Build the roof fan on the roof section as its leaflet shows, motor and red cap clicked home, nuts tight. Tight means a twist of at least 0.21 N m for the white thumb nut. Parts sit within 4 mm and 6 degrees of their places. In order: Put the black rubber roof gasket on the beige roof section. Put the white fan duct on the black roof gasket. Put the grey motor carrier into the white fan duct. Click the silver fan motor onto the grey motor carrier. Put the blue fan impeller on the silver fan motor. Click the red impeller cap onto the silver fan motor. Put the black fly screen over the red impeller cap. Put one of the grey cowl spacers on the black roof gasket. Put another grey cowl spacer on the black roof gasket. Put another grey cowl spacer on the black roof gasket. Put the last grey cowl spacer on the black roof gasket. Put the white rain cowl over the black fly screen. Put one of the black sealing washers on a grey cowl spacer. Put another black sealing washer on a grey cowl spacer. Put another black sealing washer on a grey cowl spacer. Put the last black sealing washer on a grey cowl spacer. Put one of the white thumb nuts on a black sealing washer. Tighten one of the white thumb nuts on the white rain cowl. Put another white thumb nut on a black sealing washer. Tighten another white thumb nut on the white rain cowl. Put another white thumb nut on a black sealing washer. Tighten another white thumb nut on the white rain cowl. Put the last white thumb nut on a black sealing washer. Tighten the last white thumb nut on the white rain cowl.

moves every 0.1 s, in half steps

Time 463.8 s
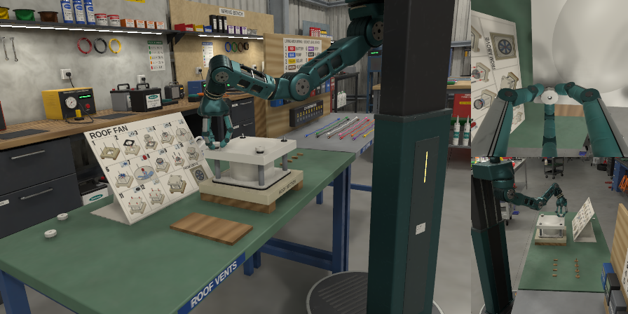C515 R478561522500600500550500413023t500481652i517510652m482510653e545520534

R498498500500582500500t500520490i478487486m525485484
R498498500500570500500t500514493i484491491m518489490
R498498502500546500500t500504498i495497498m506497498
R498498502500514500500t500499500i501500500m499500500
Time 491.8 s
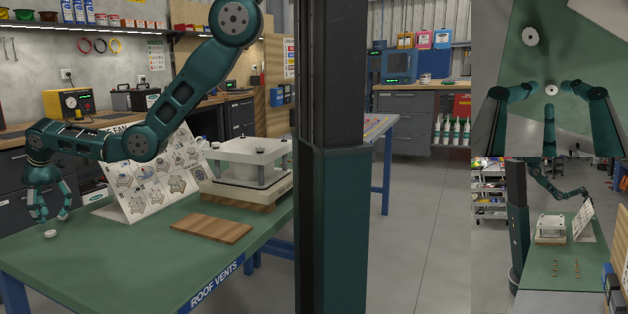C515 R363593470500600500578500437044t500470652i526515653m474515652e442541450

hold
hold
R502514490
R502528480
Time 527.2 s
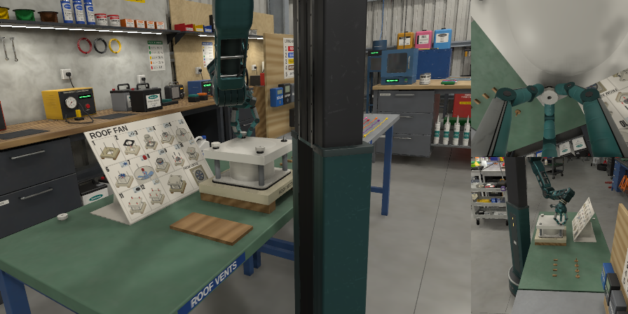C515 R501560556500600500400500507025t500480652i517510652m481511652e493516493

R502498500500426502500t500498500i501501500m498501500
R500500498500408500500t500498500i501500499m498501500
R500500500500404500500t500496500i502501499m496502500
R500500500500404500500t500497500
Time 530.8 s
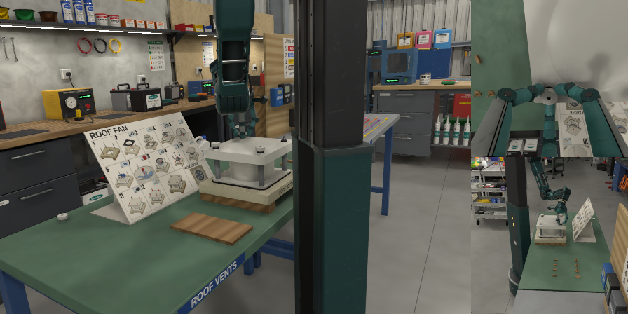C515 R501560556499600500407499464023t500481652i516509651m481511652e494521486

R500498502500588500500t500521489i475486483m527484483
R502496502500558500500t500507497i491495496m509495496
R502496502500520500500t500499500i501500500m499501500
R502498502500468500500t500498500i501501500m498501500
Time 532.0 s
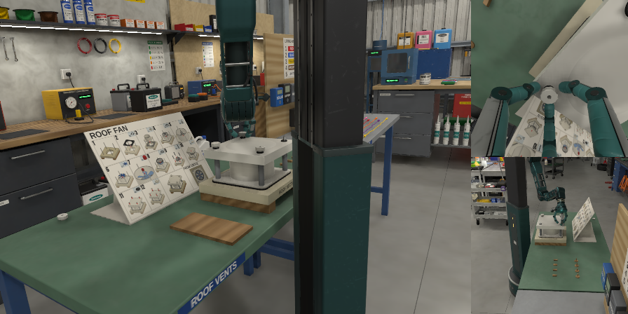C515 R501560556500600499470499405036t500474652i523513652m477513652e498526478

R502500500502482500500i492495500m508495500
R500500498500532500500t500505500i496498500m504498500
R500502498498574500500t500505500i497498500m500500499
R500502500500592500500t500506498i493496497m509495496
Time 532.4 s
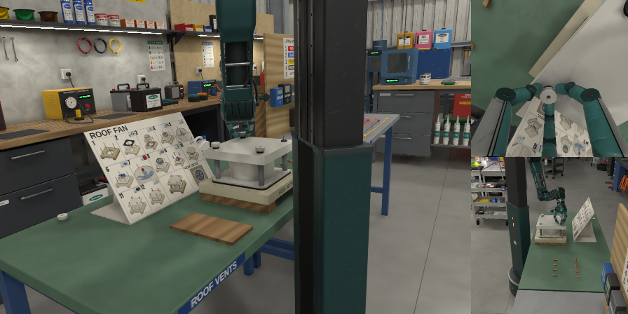C515 R501560556500600500453500412027t500478653i518510653m480512653e497525479

R500502500500594500500t500516492i480488488m522487487
R500500502500594500500t500525485i470483477m533481477
R500500502500594500500i470483477m534481476
R500498502500594500500t500525485i470483477m535480475
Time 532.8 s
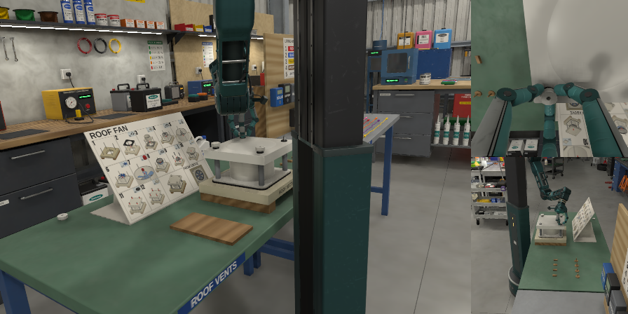C515 R501560555499600500407499464023t500481651i515509651m481511652e494521486

R499498504498588500500t500519490i476487485m528484483
R501498504498558500500t500507497i491495496m510494496
Rt500499500i501500500m499500500
R501498504500468500500t500499500m499501500
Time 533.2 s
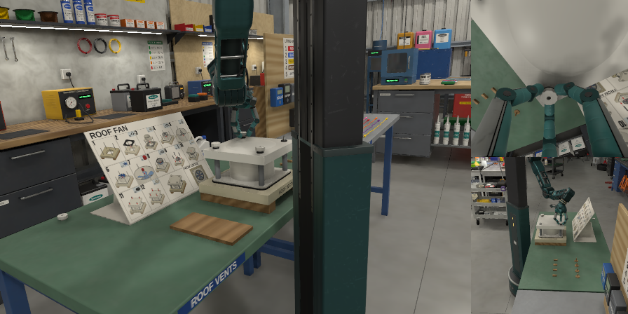C515 R501560555500600500400500507025t500480652i516509652m480512652e493516493

R502500502500426500500t500498500i501500500m499501500
R502500500500408500500t500498500i500500499m498501500
R502500500500406500500t500496500i502501499m497502500
R500500500500406500500t500497500i502501499
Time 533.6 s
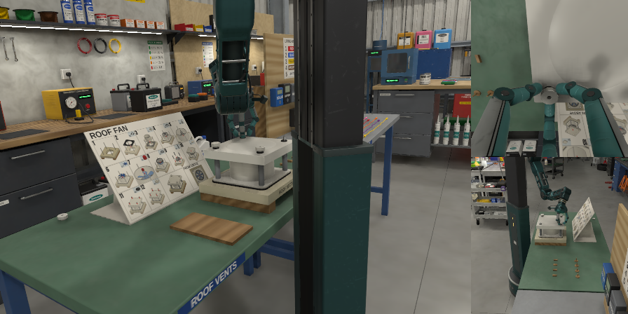C515 R501560556500600499415499447030t500476652i519511652m478513652e494522484

R500500500502406500500
R500500500502406500500t500499500i503502500
R500500498500412500500t500499500i503502501
R502500498502446500500
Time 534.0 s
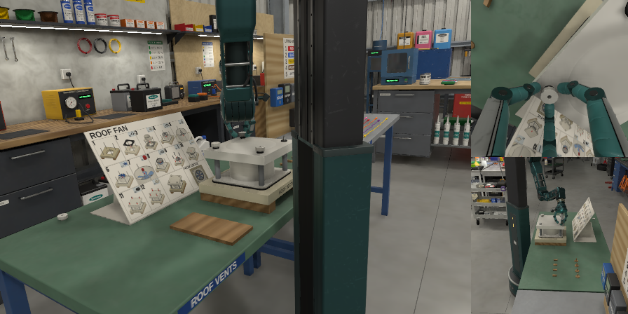C515 R501560556500600499462500407035t500474652i521512651m477514652e498526478

R502500500502482502500t500499500i502501501
hold
hold
R500500500500496500500t500502500i498499500m502499500
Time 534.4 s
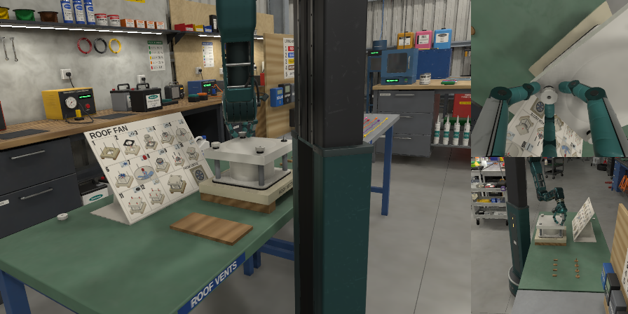C515 R501560556500600500477500403037t500473652i523513652m476514652e499526477

R500500498500500500500t500507500i493496500m507496500
R500500498500536500500t500502500i497498499m504498499
R500500500498574500500t500511496i486492493m515491493
R500500500498590500500t500519490i476486485m526485484
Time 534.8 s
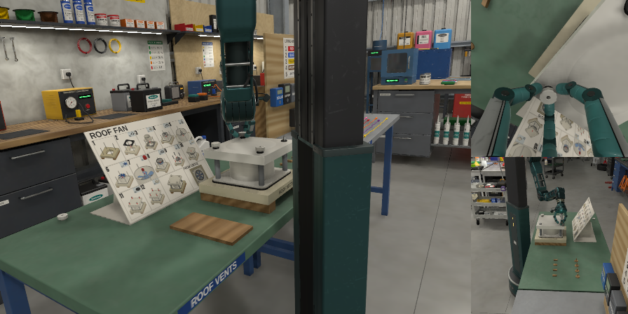C515 R501560556499600499453499412027t500478652i517510651m481511652e498525479

R500500502500594498500t500527485i470483478m533481476
R500498502500594498500t500525486i472484480m531482477
R502498502500594500500m531482478
R502498502500594500500
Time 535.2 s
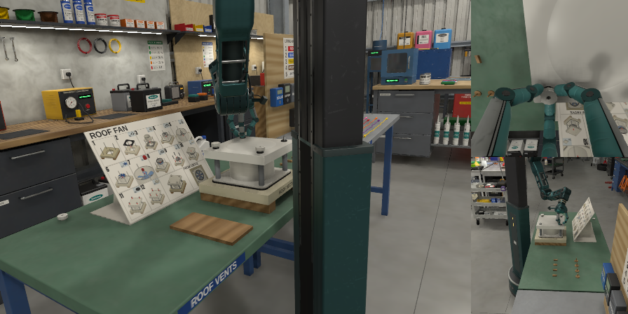C515 R501560556499600500407499464022t500480651i516509650m482510651e494521486

R502496502500588498500t500518491i478487486m524486485
R502496502498558498500t500506497i492495496m509495496
R504498503498520500500t500499500i500500501m499500500
R504498501500468502500t500499500i501500500
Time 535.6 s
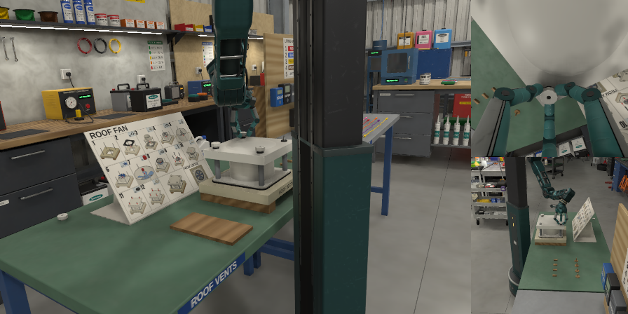C515 R500560556500600500400500506024t500479651i516509650m482510651e493516493

R504498501500426502500t500498500i501500500m499501500
R502500500500408500500t500498500i500500499m499501500
R500500500500406500500
R500500498500404500500
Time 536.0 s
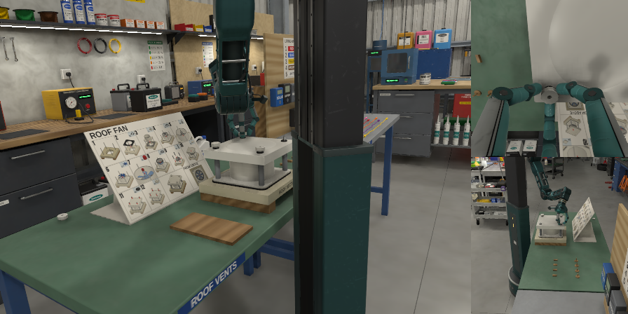C515 R501560556500600499411500455029t500477651i519511651m479512652e494522485

R500500498502406500500i499500499
R500500500502406502500t500501500
R502500500500412500500t500499502i504502502m501499501
R502500500502442500500t500502501m503498500
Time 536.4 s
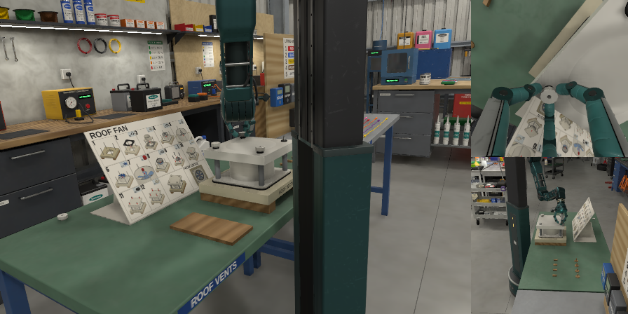C515 R501560556500600499462499407029t500477651i519511650m479512652e498526478

R500500500502482500500m503498500
R500500498500532500500t500505500m499500500
R500502498498574500500t500504500
R500502500500592500500t500504498i494496498m507496497
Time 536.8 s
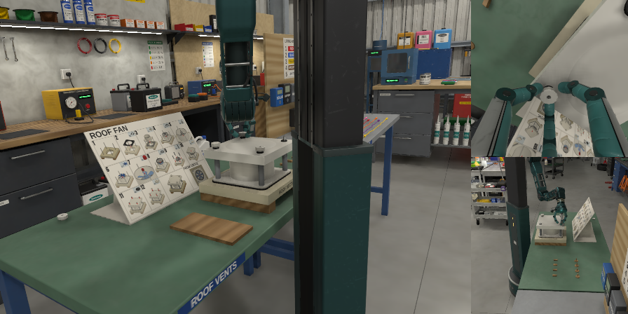C515 R501560556500600500453500412031t500479653i522513652m479512653e497525479

R500500500500594500500t500515492i480489490m521488489
R500500498500594500500t500524486i470482480m532482479
R500498498500594500500t500526485i470483479m533481476
R500498498498594500500
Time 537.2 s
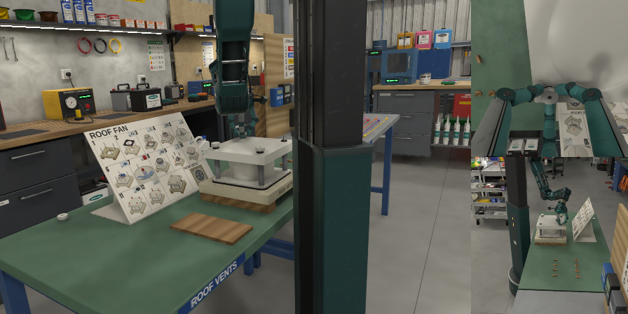C515 R501560556499600500410500456023t500481651i517510650m482510651e494521486

R502498498498588500500t500519490i478487486m525485484
R502496498500558498500t500506497i492495496m509495496
R502496498500518500500t500499500i501500500m499500500
R500498500500468500500t500498500
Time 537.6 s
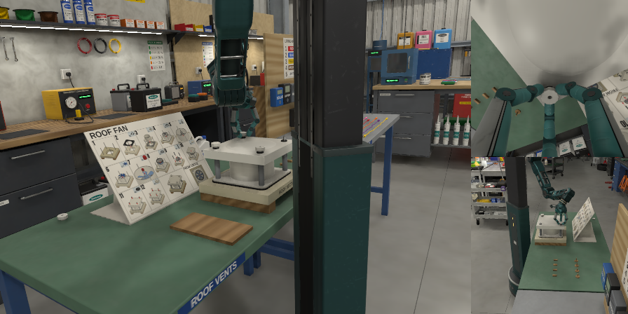C515 R501560556500600500400500507025t500480651i518510651m481511652e493517493

R500498500500426500500t500498500i501501500m499501500
R500498498500408500500t500498500i501501500m498501500
R502500498500406500500t500498500
R500502500500406500500
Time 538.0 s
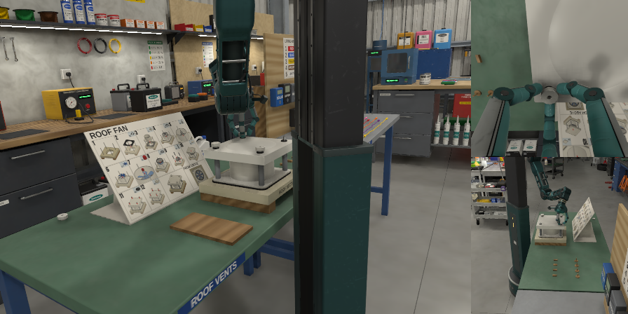C515 R501560556500600500411500455030t500477651i520511651m479512652e495522484

R500500500500406500500
R500500498502406500500t500499500m499501500
R500500498502412500500t500500501i500500501m502499500
R502500500502442500500t500502501i498499501m504498500
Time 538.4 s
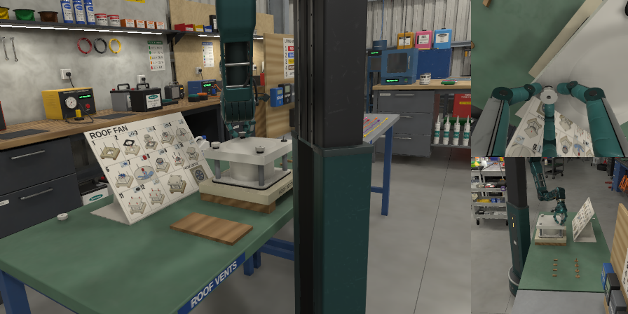C515 R501560556500600499469500405031t500476652i520512651m479512652e498526477

R502500500500480500500t500503501
R500500500500532502500t500504500i497498501m499500500
R500500500500574502500t500501500i497498501
R500500500500592500500i499499500m501499499
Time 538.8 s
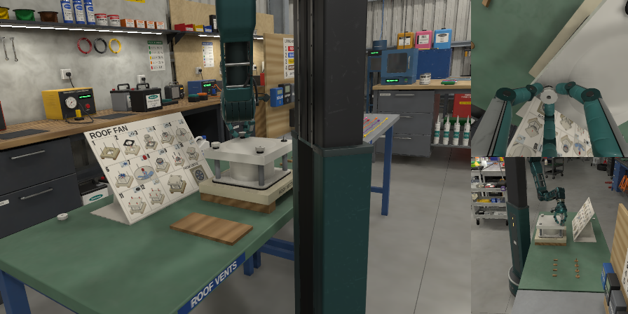C515 R501560556499600500453499412028t500478653i518510653m479512653e498525479

R500500500498594498500t500511495i488493493m515491493
R500500500498594498500t500522489i475486483m527484484
R500500500500594500500t500528484i468481475m535480475
R500498502500594500500t500526485
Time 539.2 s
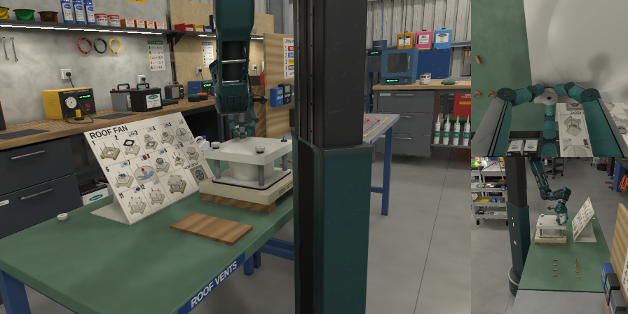C515 R501560556499600500407499464023t500481651i516509651m481511652e494521486

R500498502500588498500t500520490i476486484m526485484
R502496502500558498500t500507497i491495496m509495496
R502496502t500499500i501500500m499500500
R502498502498468502500t500498500m499501500
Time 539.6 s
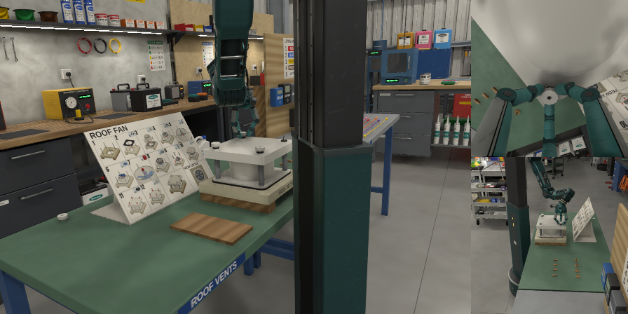C515 R501560556500600500400500507025t500480652i517510652m481511652e493517493

R502498502500426502500t500498500i501501500m498501500
R502500500500408500500t500498500i501500500m498501500
R500500498500406500500t500497500i502501499m497502500
R500500498500406500500
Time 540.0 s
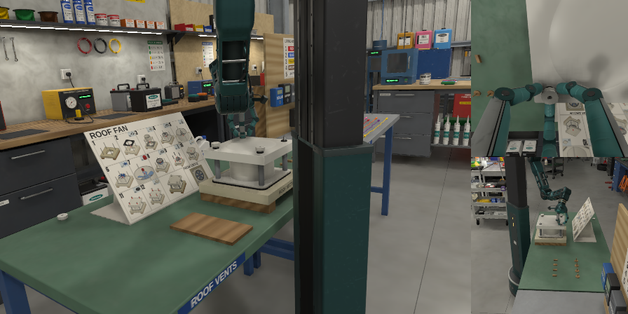C515 R501560556500600499415499447030t500477652i519511652m478513652e495522485

R500500500502406500500t500497500i503502500m499501500
R500500500502406500500
R500500498502412500500t500502500i499500501m502499500
R502500498502442500500t500504501i497498501m507496501
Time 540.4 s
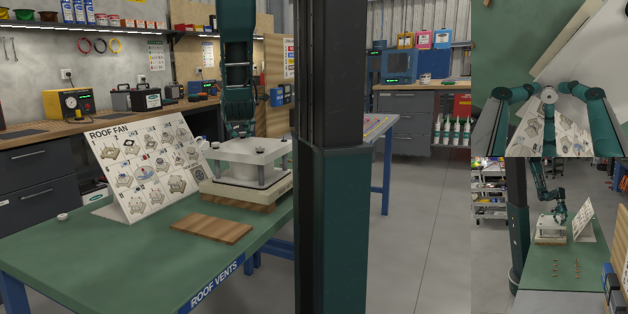C515 R501560556500600500470500405035t500475652i522513652m477513652e498526478

R502500500500482500500m504498500
R500500500500532502500t500504500i496498500m504498500
R498502500500574500500t500501500
R500502500500592500500t500511495i487492493m515491492
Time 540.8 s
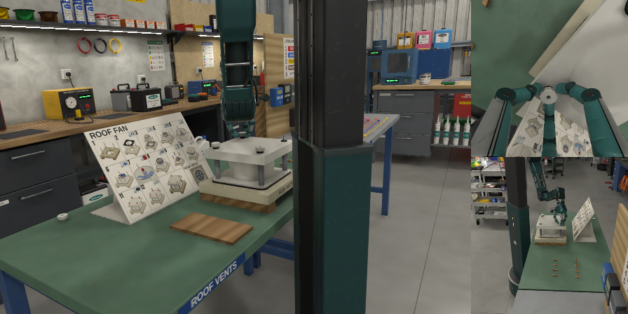C515 R501560556500600500453500412027t500478653i518510653m480511653e497525478

R500500500498594500500t500521489i475486484m527484483
R500498500498594500500t500528484i469482476m534480475
R502498500500594498500
R502498500500594498500i469482477
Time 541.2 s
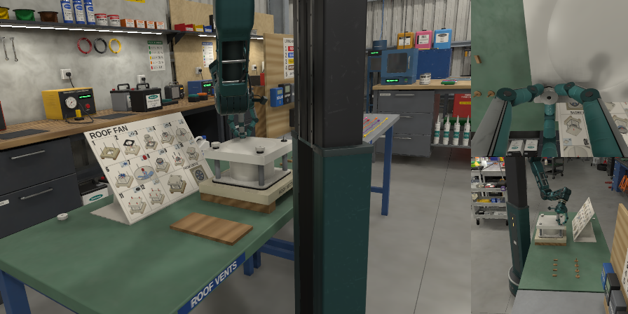C515 R501561556499600500410499456022t500480652i516509651m482510652e494521486

R502496500500588500500t500520489i476486484m526485483
R502496500500558500500t500507497i491495496m510494496
R502498500498520500500t500499500i501500500m499500500
R502498500500468500500t500499500
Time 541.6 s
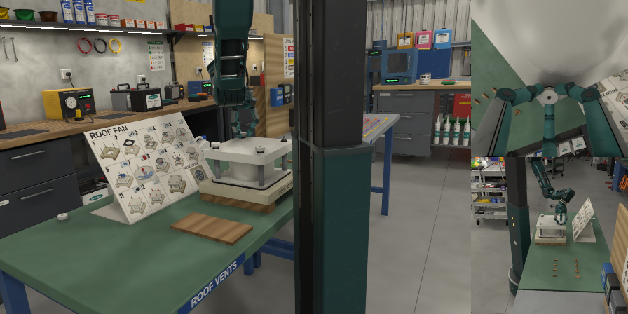C515 R501560556500600500400500507024t500480652i517510652m482510652e493516493

R502498500500426500500t500498500i501501500m499501500
R502500498500408500500t500498500m498501500
R500500498500404500500t500496499i502501499m497502499
R500500500500404500500t500497500i502501499m497502499
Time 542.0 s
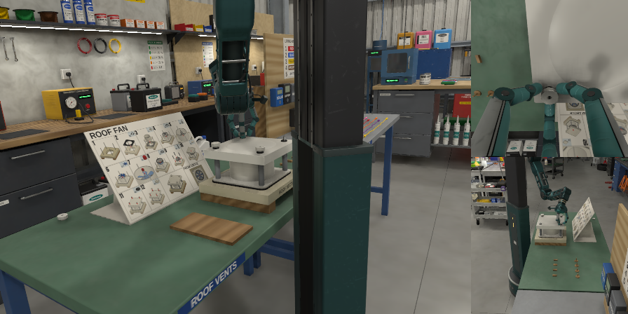C515 R501560556500600500411500455029t500477652i519511652m479512653e494522484

R500500500500406500500
R500500498502406502500t500499501i503501501
R500500498502412502500t500499501m499500501
R502500500502446500500t500499500i502501501
